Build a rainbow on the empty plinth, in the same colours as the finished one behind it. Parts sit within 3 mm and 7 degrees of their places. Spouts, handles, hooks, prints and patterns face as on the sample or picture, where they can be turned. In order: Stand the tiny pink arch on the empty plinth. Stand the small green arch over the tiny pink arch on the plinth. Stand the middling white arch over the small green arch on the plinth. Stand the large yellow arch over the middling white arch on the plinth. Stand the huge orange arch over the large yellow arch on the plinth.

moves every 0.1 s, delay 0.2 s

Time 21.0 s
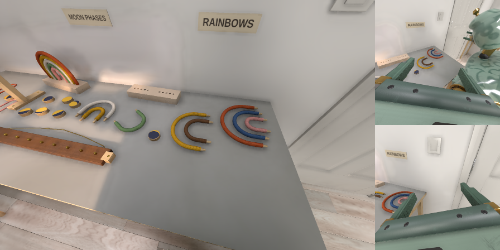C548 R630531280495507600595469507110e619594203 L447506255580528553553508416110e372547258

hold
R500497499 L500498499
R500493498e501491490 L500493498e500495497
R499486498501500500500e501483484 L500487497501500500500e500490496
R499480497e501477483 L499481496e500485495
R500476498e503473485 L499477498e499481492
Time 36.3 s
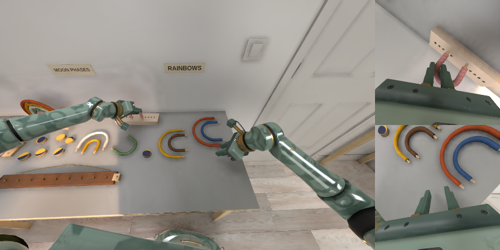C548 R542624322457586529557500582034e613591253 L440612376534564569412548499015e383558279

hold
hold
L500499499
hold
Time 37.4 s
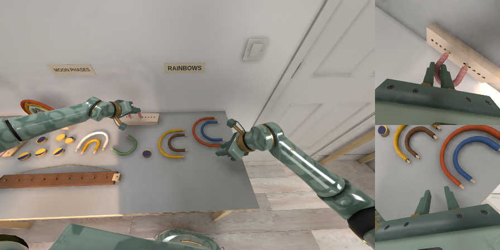C548 R542624322457586529557500582034e613591253 L438613377533563570411546501015e383558280

L500503511
L500503506
L500503502
hold
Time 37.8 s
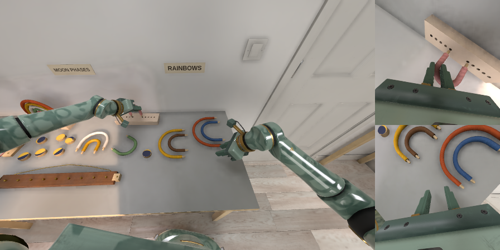C548 R542624322457586529557500582034e613591253 L437614383533563570411545501015e386559283

hold
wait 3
L500500500
L500501500500500499500
L500503499
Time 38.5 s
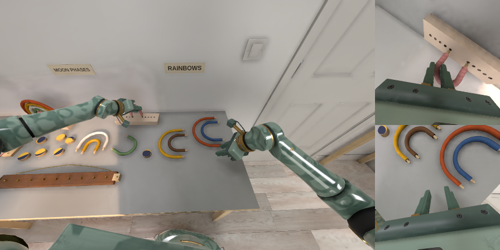C548 R542624322457586529557500582034e613591253 L437615383533563571411545501015e386560284

L499504499
L500504499
L500504500
L500504500
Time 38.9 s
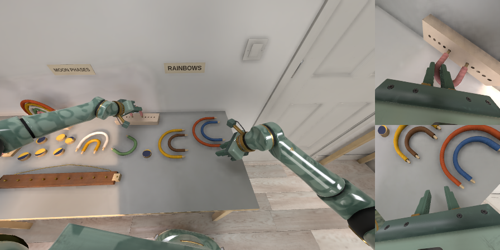C548 R542624322457586529557500582034e613591253 L437616383533563571411546501015e386560283

L500504499
L500504499
L500504499
L500504500
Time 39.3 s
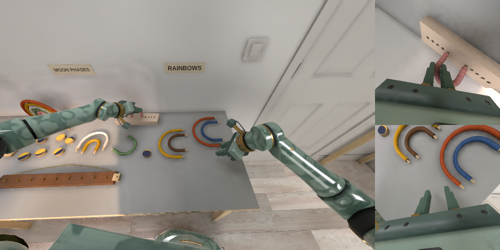C548 R542624322457586529557500582034e613591253 L437618383533563571411546501015e387561284

L500503500
L500502499
L500501499
hold
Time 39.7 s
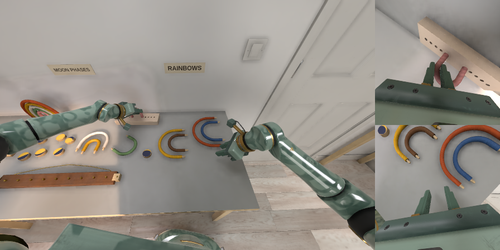C548 R542624322457586529557500582034e613591253 L437620383533563571411546501015e387562284

hold
L500501499499500500513
hold
hold
hold
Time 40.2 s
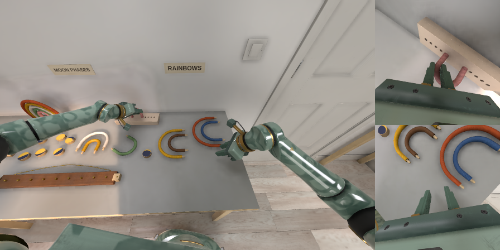C548 R542624322457586529557500582034e612591253 L437620383533563571411546501023e387562284

R500499498 L500497498
R499500497 L498495495
R498500496 L497490491
R498500495 L497485485499499499500
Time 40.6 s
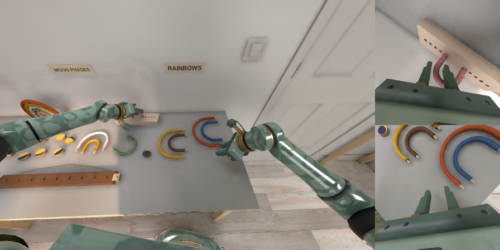C548 R542624321457586529557500582034e613591253 L437620383533563570411546501028e387562284

R499500496 L502480481497497497500
L512476479494494495500
R500500499 L522473479491492493500
L528471479490490492500
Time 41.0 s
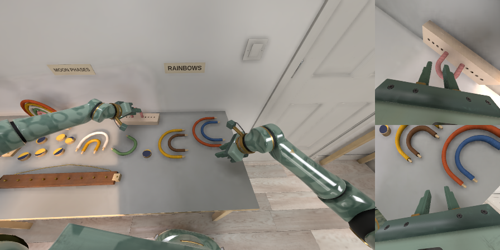C548 R541624320457586529557500582034e613592252 L437614377533564570412547498028e383559279

L531471478489489492500
L532470478488488492500
L533470479488488492500
L533471479489488492500
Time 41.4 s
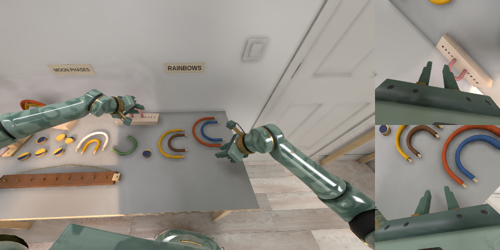C548 R541624320457586529557500582034e613592252 L447603368531569565419555479028e382556279

L532472479489488492500
L530472479489488493500
L525476482491490494500
L518483488494493496500
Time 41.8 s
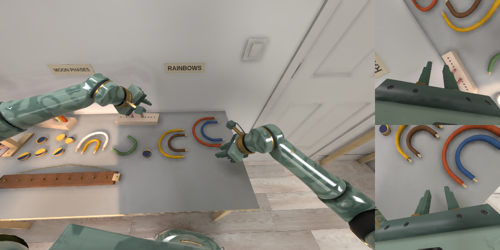C548 R541624320457586529557500582034e613592252 L461590359528576558432559456028e386553286

L510491493497496498500
L504496497
hold
hold
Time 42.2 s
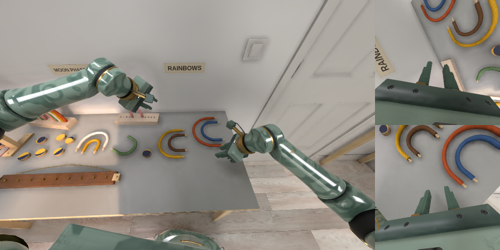C548 R541624320457586529557500582034e613592252 L469583354527580554442558443028e391551291

hold
B500503500
B500509501
B499516501
R498499500500500499500 B499522502
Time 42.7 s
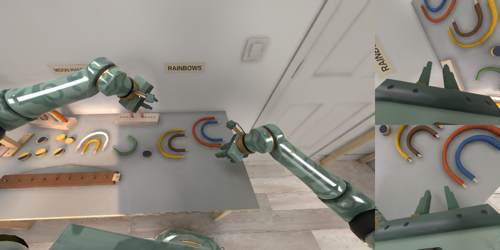C548 R541624320457585529557500582034e613592252 L469583354527580554442558443028e391551291

B499528503
B498534503
B498539503
B498544504
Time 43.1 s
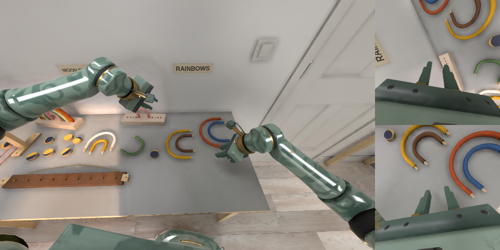C548 R541624320458586529557500582034e614592252 L469583354527580554442558443028e392551291

B498549504
B497552504
B497555505
L500499499 B497558506
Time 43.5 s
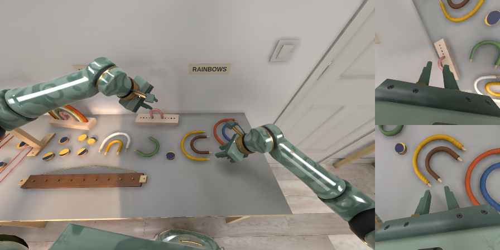C548 R541624320458586529557500582034e615592252 L469583354527580554442558443028e393551291

B497560505
B497561505
B497561505
B497560505
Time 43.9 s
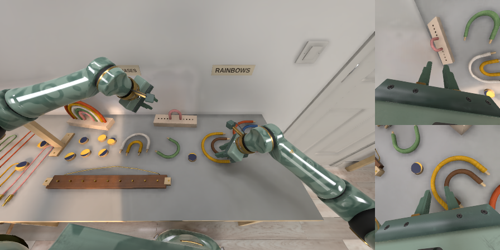C548 R541624320458586529557500582034e616592252 L469583354527580554442558443028e394551291

B497559505
B497557505
B497555505
B497552505
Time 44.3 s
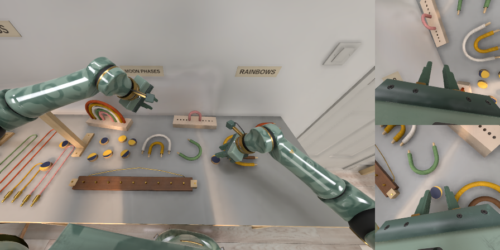C548 R541624320458586529557500582034e616592252 L469583354527580554442558443028e394551291

B497548504
B498543504
B498538503
B498533503
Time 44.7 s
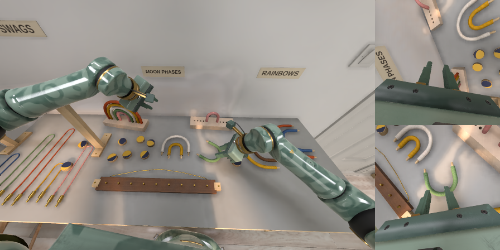C548 R541624320458586529557500582034e615592252 L469583354527580554442558443028e394551291

B499528502
B499522502
B499515502
B500508501
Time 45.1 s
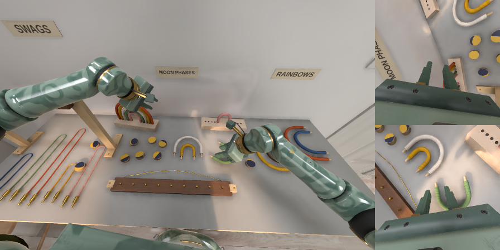C548 R541624320458586529557500582034e614592252 L469583354527580554442558443028e392551291

hold
hold
hold
hold
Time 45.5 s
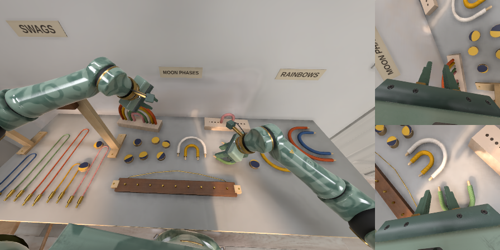C548 R541624320458586529557500582034e613592252 L469583354527580554442558443028e391551291

hold
hold
R501503499500500500492
R501505498 L500499500
R501507497
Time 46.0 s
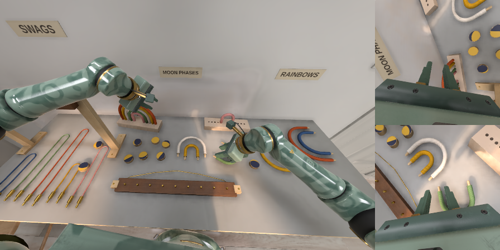C548 R541624320458586529557500582034e613592252 L469583354527580554442558443028e391551291

R501506497 L500498500
R501504498
hold
hold
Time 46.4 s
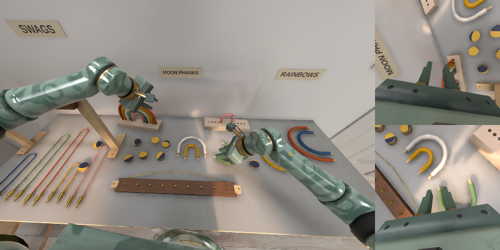C548 R541627319458586529557500582026e613593251 L469583354527580554442558443028e391550291

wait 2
R501504500
R502509500
R503515500
R503517500500501499500
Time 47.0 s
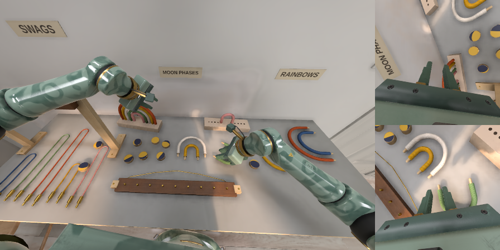C548 R542628319458586529557500582026e613593250 L469582354527580554442558443028e391550291

R502516500
R501514500
R501510500
R500506500
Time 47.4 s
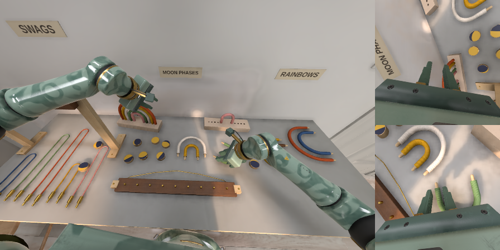C548 R543635319459586529557500582026e612595248 L469582354527580554442558443028e391550291

R500503500
hold
hold
R500499499500500500474
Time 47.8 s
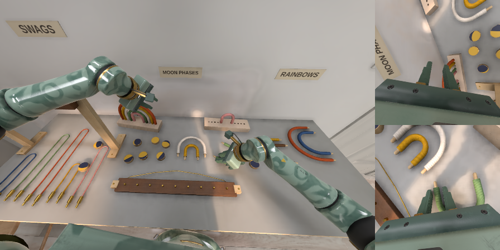C548 R543638319459586529557500582026e611596248 L469582354527580554442558443028e391550291

hold
hold
R500500500
hold
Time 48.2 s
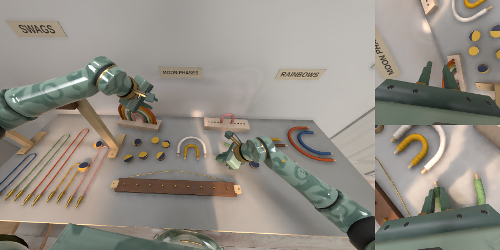C548 R543638319459586529557500582014e611596248 L469582354527580554442558443028e391550291

hold
R500495500 L506496499499498499506
R500490500 L513492499497496498500
R501483500501499500500 L524487498494492497500
R502480500502496499500 L534484497492489495500
R503484500505492497500 L543483496491488495500
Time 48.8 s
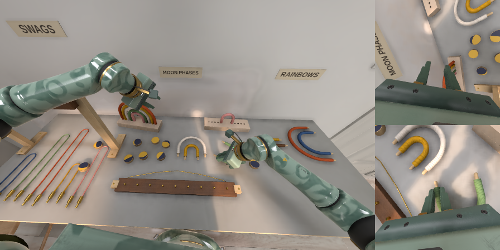C548 R543636319459586529557499582014e612595248 L473580354526581553445558439034e393550293

R504489501508489496500 L547486494490487495500
R505493501510488495500 L549490492491487495500
R506495501511487494500 L550494491492488496500
R505495502511486494500 L551498490492488496500
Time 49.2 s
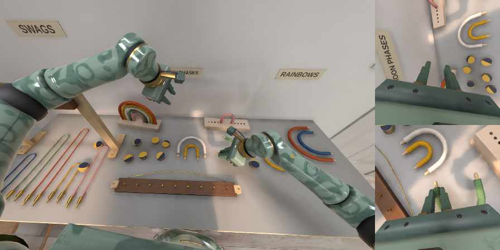C548 R545629320459586532547490588014e615592249 L491574352524586546462551423034e409546305

R506495502510486494500 L551501489493489496500e548491513
R506495502510486493500 L550504488493489497500e549491510
R506495502511486493500 L550505488494490497500e547490506
R506495503511486493500 L550508487494490497500e548494503
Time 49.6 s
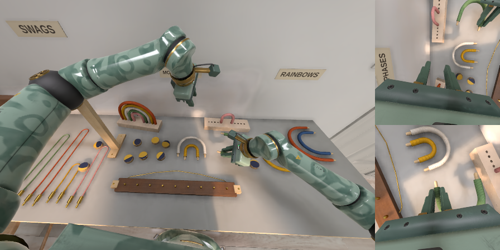C548 R547628321460584537526472592014e618588249 L513574348521589539479544412034e430543312

R506495503511486493500 L549508487495491497500
R505496502510487492500 L549510486495491498500e548498496
R506494503510487492500 L549511487495492498500e549498493
R506494503510487492500 L547511487495492498500
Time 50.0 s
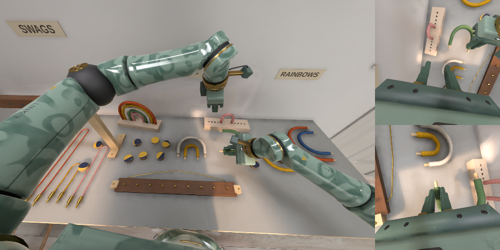C548 R549626322461582542503456590014e621585248 L534577342519592534494536407034e451540314

R506495503510487492500 L543512488496493498500
R506494504511487492500 L532509491497495498500
R506494504510487491500 L520506494499497498500e519497493
R506494504510487491500 L509502497
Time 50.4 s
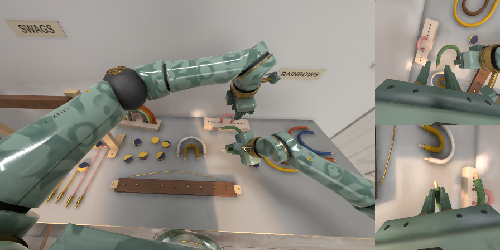C548 R552623323462580547481444581014e624582248 L553582337517594529506529404034e471540310

R506494504510487491500 L503500499500500499500
R506494504510487491500
R506494505510487490500 L500500500500500500500
R507494505510488490500
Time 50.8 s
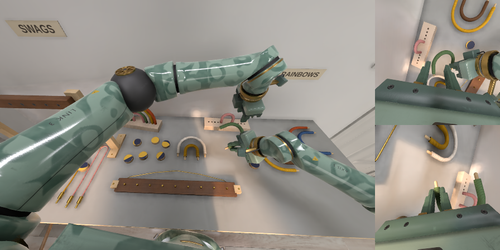C548 R555621325463578551458437566014e627578247 L557584336518594529508528404034e476539308

R507494505510488490500 L499499500
R507494505510488490500
R506493505510488490500
R506493505509488489500
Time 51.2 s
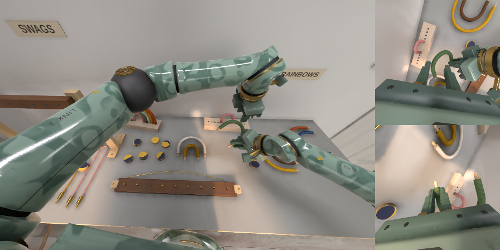C548 R558619328465575556438437547014e629575247 L557584336517594529508528404034e477539308

R507493505509488489500
R507493506509488489500
R507493506510488489500
R507493506510489489500
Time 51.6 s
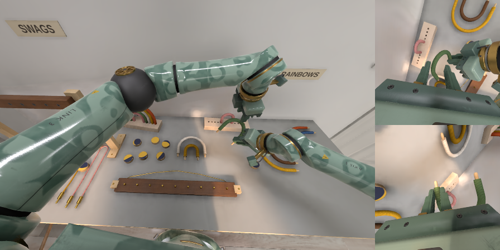C548 R561616330467573560422443526014e630571247 L557583336517594529508528404034e476539308

R507493506509489489500
R507493506508489489500
R506493506508490489500
R504495504506493492500
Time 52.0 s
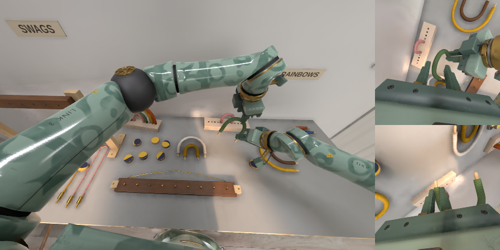C548 R564613333468570564411455504014e632568247 L557584336517594529508528404034e476539308

R503496503505495495500
hold
hold
hold
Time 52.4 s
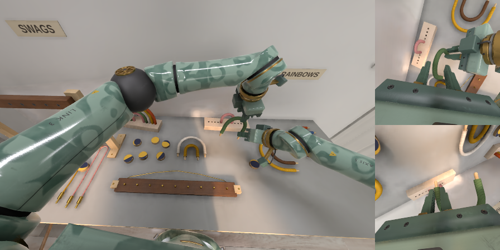C548 R565611335469568567407465492014e633566247 L557584336517594529508528404034e476539308

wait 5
R500499499
hold
hold
R499499500
L500500500
L499503502
L498507504500499501500
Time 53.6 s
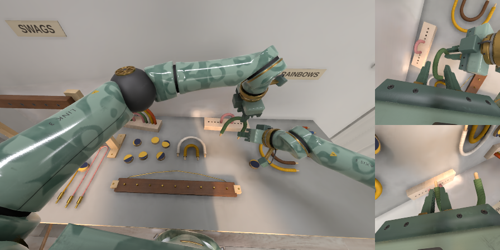C548 R565611335469568567407465492014e633566247 L557584336517594529508528404034e476539308

L499511506
L500513506499500501500
L500511505
L501508502500500500500
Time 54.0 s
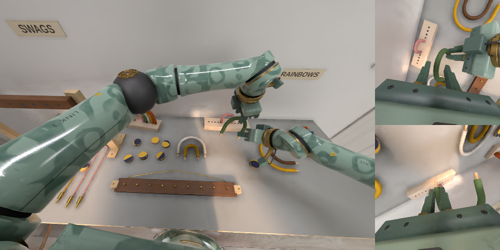C548 R565611335469568567407465492014e633566247 L556587338516594529509528404034e477541307

L501504500
hold
hold
L499499500500500500466
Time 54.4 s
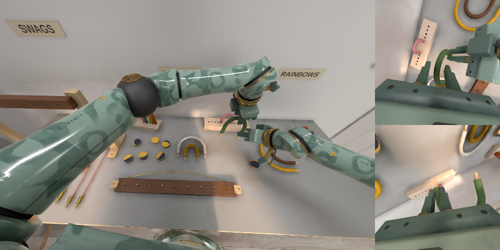C548 R565611335469568567407465492014e633566247 L557590340516595528509527404034e478543307

hold
hold
hold
L500499499
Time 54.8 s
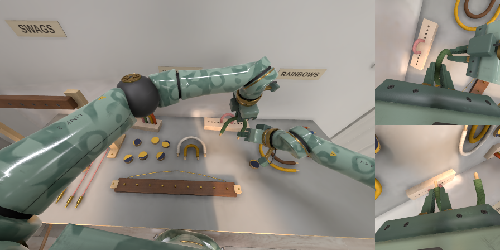C548 R565611335469568566407465492014e633566247 L557590340516595528508527404014e478543307

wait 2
R500500499500500499512
hold
R500499500
hold
R500498498
R501495495 L500500500
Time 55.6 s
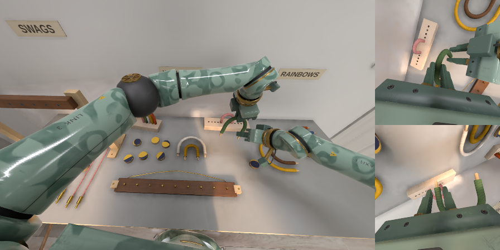C548 R565611335469568566406466492026e633566247 L557590340516595528509527404014e478543307

R504490491 L500501504501501498500
R506485486 L501504509503503496500
R506484484499501501500 L501509517505505493500
R503486486498502503500 L502513524507506489500
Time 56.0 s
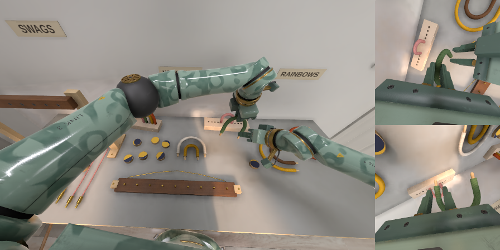C548 R566608332469568566406466492026e634565245 L557591341518594529508528404014e477543307

R497492493495504506500 L502515529509507487500
R490499500493507509500 L502516532510508486500
R486504504492509511500 L502515531511508486500
R485506505491510512500 L502514530511507487500
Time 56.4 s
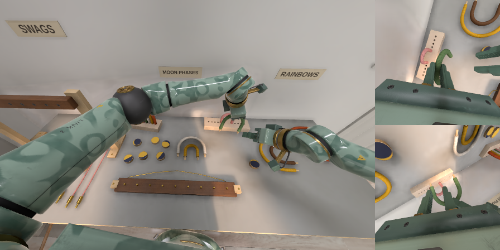C548 R567604327468569565408460498026e636561241 L558596351534587536504538407014e471551309

R484507506490510512500 L502512524509506489500
R484507506490510511500 L502508517506504492500
R484507506490511511500 L501504510504503495500
R484507506491511511500 L500501504
